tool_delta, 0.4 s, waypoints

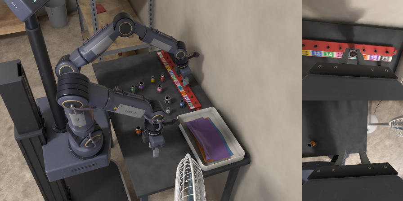R 8 1056 783, 0 100 0, 32 0 -95, 40. L 187 1167 1332, 21 97 7, 33 0 -95, 22. Base. Camera 1225, 0 70 71, 100 0 0

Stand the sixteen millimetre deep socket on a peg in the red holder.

R500500500 L498500509500500500490 B500500500
